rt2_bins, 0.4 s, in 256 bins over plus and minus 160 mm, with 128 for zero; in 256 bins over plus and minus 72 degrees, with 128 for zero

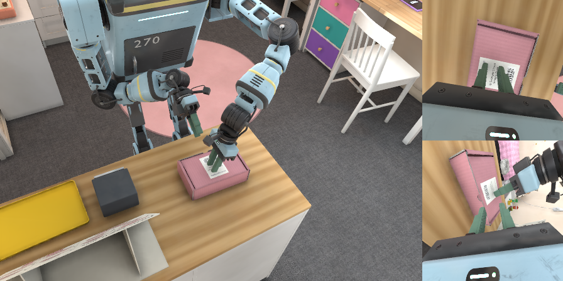R 405 19 125, 89 0 -45, 45 -1 89, 30. L 534 17 88, 8 -34 -94, -100 1 -9, 22. Base. Camera 1114 -348 1034, -55 33 -77, 44 90 7

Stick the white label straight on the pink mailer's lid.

0 124 125 130 128 128 128 185 116 129 116 128 132 128 203 128 128 128
